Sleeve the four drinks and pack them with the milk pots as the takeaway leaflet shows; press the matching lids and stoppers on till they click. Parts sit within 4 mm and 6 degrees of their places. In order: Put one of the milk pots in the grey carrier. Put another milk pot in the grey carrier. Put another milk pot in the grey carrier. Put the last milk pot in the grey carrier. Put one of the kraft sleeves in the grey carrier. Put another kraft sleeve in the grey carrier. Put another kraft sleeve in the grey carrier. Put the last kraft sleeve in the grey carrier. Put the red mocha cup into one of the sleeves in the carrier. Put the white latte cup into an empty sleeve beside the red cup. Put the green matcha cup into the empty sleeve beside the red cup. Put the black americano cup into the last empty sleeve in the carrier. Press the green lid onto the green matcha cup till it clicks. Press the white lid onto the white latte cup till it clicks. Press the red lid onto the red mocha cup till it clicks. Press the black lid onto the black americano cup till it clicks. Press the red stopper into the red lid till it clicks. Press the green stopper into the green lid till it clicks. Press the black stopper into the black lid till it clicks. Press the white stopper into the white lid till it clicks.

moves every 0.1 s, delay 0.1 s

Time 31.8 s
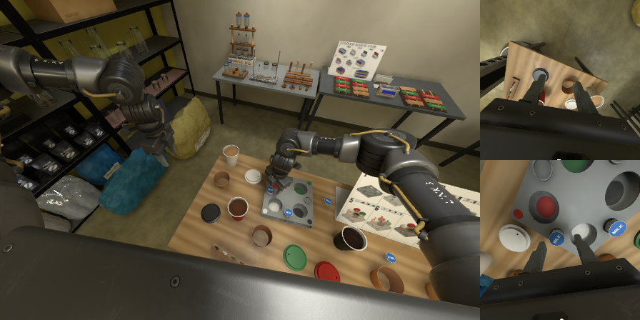C553 R540670336500600501555501417055e590576312 L433621342500600500519500598055e381530320

R552496467499485500500e553492479
R553498467499485500500
R552497468499485500500
R552497468500485500500
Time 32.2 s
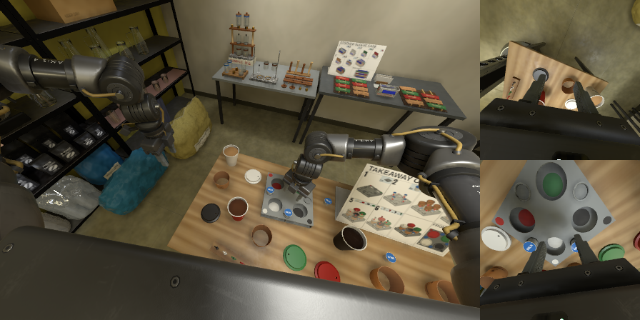C553 R558666324500600500570500429055e609571305 L433621342500600500519500598055e380530320

R551497468500485500500
R551497468500485500500
R551497468499485500500e543489459
R551498468499485500500e540489456
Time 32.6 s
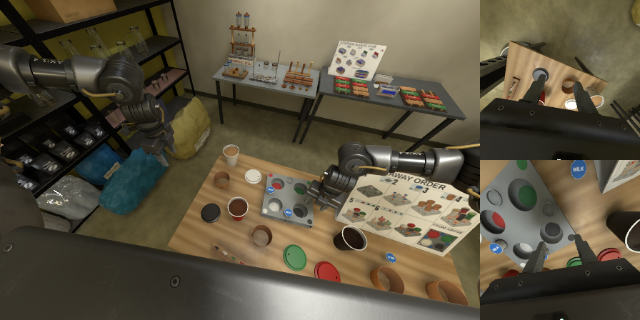C553 R579664311500600500583500445055e629568290 L433621342500600500519500598055e381530320

R551498468500485500500e538493450
R552499468500486500500e537496444
R551499468500486500500
R552499468500485500500
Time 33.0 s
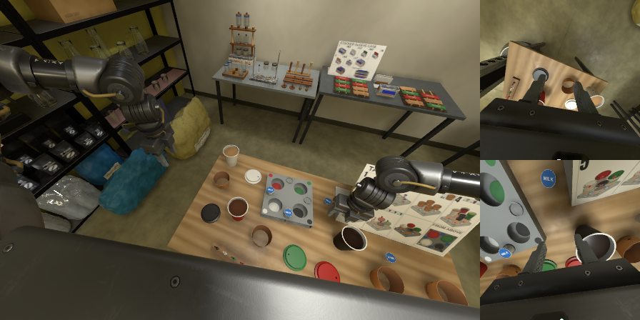C553 R601664297500600500594500465055e648565265 L433621342500600500519500598055e380530320

R552500468500485500500
R551501468500485499500
R551501468500485500500
R550504469500485500500
